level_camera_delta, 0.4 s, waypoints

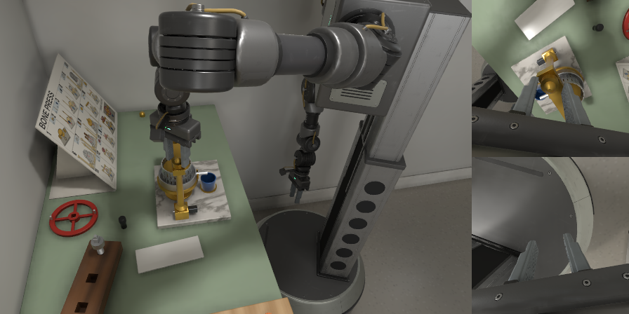R 337 1174 1065, -7 97 -23, -31 19 93, 40. L -111 576 637, 0 100 0, -87 0 50, 36. Base. Camera 1572, 4 66 75, 100 -6 0

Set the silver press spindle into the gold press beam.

R500500500 L474461479500460500514 B500500500
